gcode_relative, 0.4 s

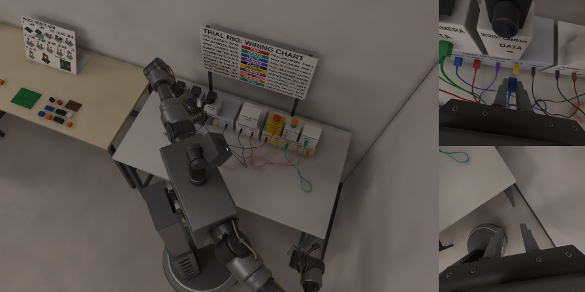R 392 -342 211, 34 16 -93, 42 -91 0, 36. L 293 542 172, 39 31 -87, 63 -78 0, 17. Base. Camera -69 -499 1874, 18 44 -88, 92 -40 -1

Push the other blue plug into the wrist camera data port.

T2 G91 G1 X16.6 Y26.7 Z2.1 A0.0 B-0.2 C4.0 S0.0
